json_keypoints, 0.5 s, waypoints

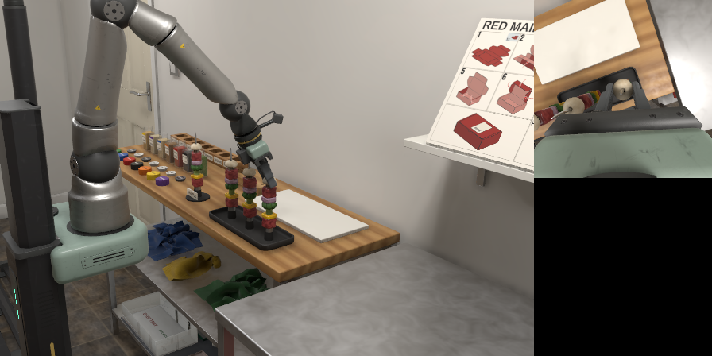R 436 -177 1054, 39 -11 -91, -27 -96 0, 33. Base. Camera -403 -1340 1532, 55 77 -31, 81 -58 0
{"arm": {"points": [389.0, -164.1, 1163.9, 443.5, -151.8, 1054.4, 429.1, -202.7, 1054.3]}, "base": [0.0, 0.0, 0.000]}

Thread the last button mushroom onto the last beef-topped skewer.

{"arm": {"points": [388.5, -163.9, 1167.5, 447.8, -134.7, 1058.0, 423.9, -219.4, 1057.9]}}
